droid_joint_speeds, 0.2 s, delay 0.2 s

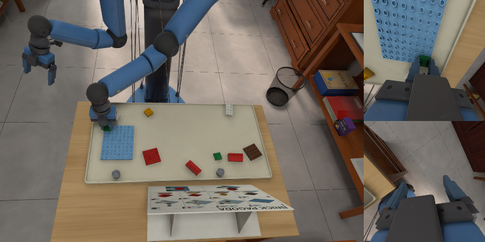R joints 57 -8 133 0 -105 -34, 267 -507 138, 19 -30 -94, -42 -89 19, 94. L joints -51 42 45 0 -87 50, 449 -238 34, 0 0 -100, -2 -100 0, 25. Torso joints 691. Base. Camera 986 -70 949, -52 14 -84, 8 99 12

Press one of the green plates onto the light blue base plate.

[0.00, 0.00, 0.00, 0.00, 0.00, 0.00, 0.00, -0.01, 0.04, -0.11, -0.02, 0.04, 0.02, 1.00, -0.001, 0.000, 0.000, 0.00]
